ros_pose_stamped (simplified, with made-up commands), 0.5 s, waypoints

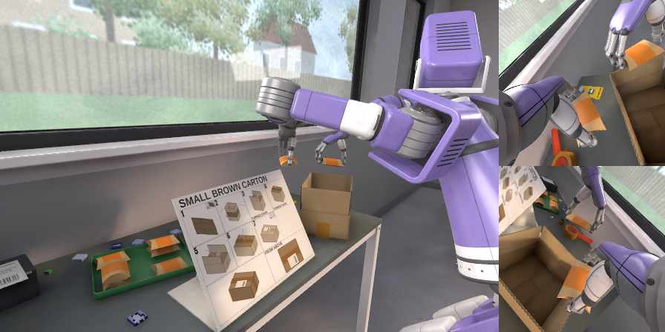R 508 -64 251, 0 0 -100, 59 81 0, 84, tips 15 -2 124, 21 97 125, 4 98 126, -12 97 122. L 555 131 267, 0 0 -100, -82 57 0, 85, tips 15 2 125, 21 -98 126, 4 -97 125, -12 -97 121. Base. Camera -262 841 477, 82 -53 -22, -54 -84 2
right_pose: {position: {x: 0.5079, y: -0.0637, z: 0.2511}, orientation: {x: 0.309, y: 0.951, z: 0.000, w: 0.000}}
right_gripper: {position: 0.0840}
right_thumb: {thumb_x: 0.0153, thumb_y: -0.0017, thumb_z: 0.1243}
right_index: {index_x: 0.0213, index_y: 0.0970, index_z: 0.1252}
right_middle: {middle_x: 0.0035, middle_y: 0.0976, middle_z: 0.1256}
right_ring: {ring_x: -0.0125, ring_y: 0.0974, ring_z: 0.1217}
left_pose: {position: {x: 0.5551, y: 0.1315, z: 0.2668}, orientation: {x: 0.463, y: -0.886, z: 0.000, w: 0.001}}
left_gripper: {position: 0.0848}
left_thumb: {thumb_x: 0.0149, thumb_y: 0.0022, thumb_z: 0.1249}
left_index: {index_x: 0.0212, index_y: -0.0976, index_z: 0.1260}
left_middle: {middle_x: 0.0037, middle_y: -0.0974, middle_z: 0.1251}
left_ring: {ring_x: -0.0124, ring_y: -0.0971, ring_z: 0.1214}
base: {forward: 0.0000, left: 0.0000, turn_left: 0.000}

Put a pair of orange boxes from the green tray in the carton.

right_pose: {position: {x: 0.5061, y: -0.0495, z: 0.1992}, orientation: {x: 0.436, y: 0.897, z: 0.000, w: 0.075}}
right_gripper: {position: 0.0693}
right_thumb: {thumb_x: 0.0156, thumb_y: 0.0104, thumb_z: 0.1253}
right_index: {index_x: 0.0215, index_y: 0.0891, index_z: 0.1262}
right_middle: {middle_x: 0.0032, middle_y: 0.0957, middle_z: 0.1257}
right_ring: {ring_x: -0.0124, ring_y: 0.0960, ring_z: 0.1219}
left_pose: {position: {x: 0.5551, y: 0.1316, z: 0.2668}, orientation: {x: 0.463, y: -0.886, z: 0.000, w: 0.001}}
left_gripper: {position: 0.0696}
left_thumb: {thumb_x: 0.0159, thumb_y: -0.0078, thumb_z: 0.1259}
left_index: {index_x: 0.0214, index_y: -0.0939, index_z: 0.1268}
left_middle: {middle_x: 0.0037, middle_y: -0.0939, middle_z: 0.1252}
left_ring: {ring_x: -0.0126, ring_y: -0.0947, ring_z: 0.1218}
